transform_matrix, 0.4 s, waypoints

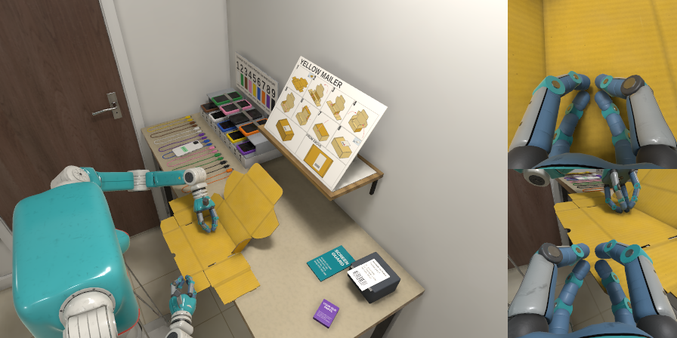R 279 -121 892, 38 92 -10, 63 -34 -70, 13, tips 0 -13 123, 13 0 123, 0 13 124, -13 0 123. L 446 60 870, -5 -71 -70, -75 -43 50, 13, tips 0 13 124, 12 0 123, 0 -13 123, -13 0 123. Base. Camera 196 -764 1900, 36 67 -65, 88 -47 0
right matrix: 0.674 0.633 0.380 0.279 -0.199 -0.339 0.919 -0.121 0.711 -0.695 -0.103 0.892; gripper: 0.013; thumb: 0.000 -0.013 0.123; index: 0.013 0.000 0.123; middle: 0.000 0.013 0.124; ring: -0.013 0.000 0.123
left matrix: 0.659 -0.750 -0.053 0.446 -0.551 -0.433 -0.713 0.060 0.512 0.499 -0.699 0.870; gripper: 0.013; thumb: 0.000 0.013 0.124; index: 0.012 0.000 0.123; middle: 0.000 -0.013 0.123; ring: -0.013 0.000 0.123
base: 0.000 0.000 0.000

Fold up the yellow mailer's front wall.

right matrix: 0.627 0.625 0.465 0.243 -0.321 -0.337 0.885 -0.052 0.709 -0.705 -0.011 0.844; gripper: 0.014; thumb: 0.000 -0.014 0.123; ring: -0.014 0.000 0.123
left matrix: 0.671 -0.739 -0.052 0.446 -0.546 -0.446 -0.709 0.060 0.501 0.504 -0.703 0.859; gripper: 0.034; thumb: 0.000 0.014 0.123; index: 0.013 0.000 0.123; middle: 0.000 -0.036 0.129; ring: -0.037 0.000 0.129
base: 0.000 0.000 -0.001
